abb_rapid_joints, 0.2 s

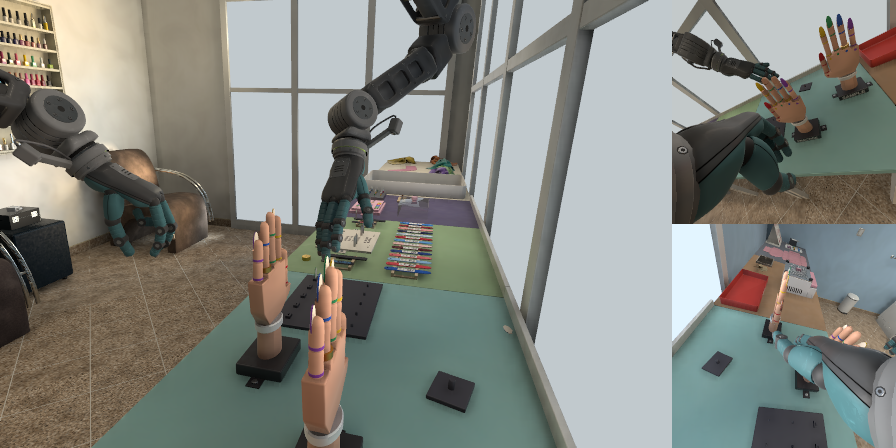R joints 12 68 -101 132 27 -43 -25, -29 -194 213, -16 -26 -95, -31 93 -20, 33, tips 67 94 80, 24 140 101, 4 144 111, -17 127 113. L joints 42 56 -107 119 70 -34 -62, 150 122 204, -1 -2 -100, 49 87 -2, 24, tips 15 -27 124, 24 -67 125, 6 -67 125, -10 -40 66. Torso joints 676. Camera -503 283 425, 72 -63 -28, -66 -75 2
T_ROB_R: MoveAbsJ [12.4,67.7,-101.5,131.5,27.5,-43.3,-24.9], vmax, fine, tool0;
T_ROB_R: g_MoveTo 32.8;
T_ROB_R: Set_thumb [66.7,93.8,79.8];
T_ROB_R: Set_index [24.1,139.6,100.5];
T_ROB_R: Set_middle [3.6,143.7,111.2];
T_ROB_R: Set_ring [-17.2,126.7,113.3];
T_ROB_L: MoveAbsJ [41.5,56.1,-107.0,119.1,69.7,-34.3,-62.2], vmax, fine, tool0;
T_ROB_L: g_MoveTo 24.4;
T_ROB_L: Set_thumb [14.5,-27.3,124.5];
T_ROB_L: Set_index [24.3,-66.8,125.2];
T_ROB_L: Set_middle [6.1,-66.7,125.0];
T_ROB_L: Set_ring [-9.9,-40.5,66.1];
Set_torso [676.4];

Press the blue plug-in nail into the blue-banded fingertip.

T_ROB_R: g_MoveTo 26.6;
T_ROB_R: Set_thumb [57.2,101.9,76.5];
T_ROB_R: Set_index [26.7,139.6,101.0];
T_ROB_R: Set_middle [4.1,145.0,109.7];
T_ROB_R: Set_ring [-17.3,139.2,103.2];
T_ROB_L: g_MoveTo 24.5;
T_ROB_L: Set_thumb [14.7,-27.7,124.4];
T_ROB_L: Set_index [24.9,-67.1,125.4];
T_ROB_L: Set_middle [5.6,-67.4,125.1];
T_ROB_L: Set_ring [-9.9,-40.5,66.2];
